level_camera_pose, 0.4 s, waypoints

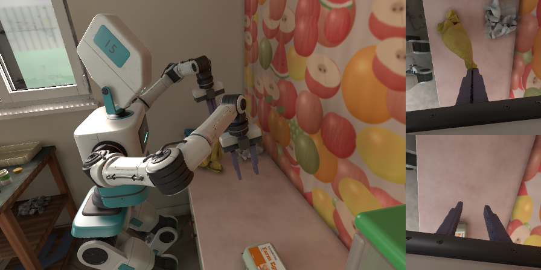R 119 480 687, 17 98 3, 97 -17 17, 50. L 30 402 1001, 19 98 6, 94 -20 28, 2. Base. Camera 701, -3 43 90, 100 8 0
R530620422517598503597483517050 L507601500519598506594480528002 B500500500

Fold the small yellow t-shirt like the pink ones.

R529620422517598503597483516050 L508600499519598505594480527000
